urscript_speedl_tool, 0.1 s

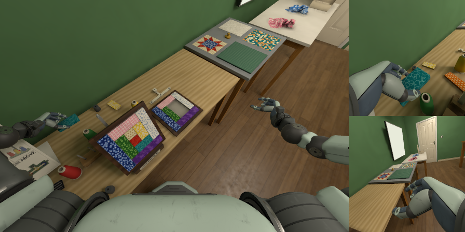R 381 493 378, -57 46 68, 76 0 64, 34, tips 13 7 105, 13 71 106, 5 36 62, -8 34 55. L -492 537 300, 48 84 25, 48 -1 -88, 27, tips 14 -11 104, 14 -64 106, 6 -37 52, -9 -36 47. Base. Head 0 58. Camera 749, 0 85 53, 100 0 0

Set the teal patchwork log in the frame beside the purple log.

speedl(in_tool([-0.002, -0.002, -0.007, 0.00, 0.00, 0.00]), a=5) # right
rq_move(151) # right
set_thumb([0.000, 0.000, 0.000]) # right
set_index([0.000, 0.000, 0.000]) # right
set_middle([0.000, 0.000, 0.000]) # right
set_ring([0.000, 0.000, 0.000]) # right
speedl(in_tool([0.002, 0.008, -0.004, 0.00, 0.00, 0.00]), a=5) # left
rq_move(218) # left
set_thumb([0.000, 0.000, 0.000]) # left
set_index([0.000, 0.000, 0.000]) # left
set_middle([0.000, 0.000, 0.000]) # left
set_ring([0.000, 0.000, 0.000]) # left
set_base([0.245, -0.142, -0.08])
set_head([0.00, 0.00])
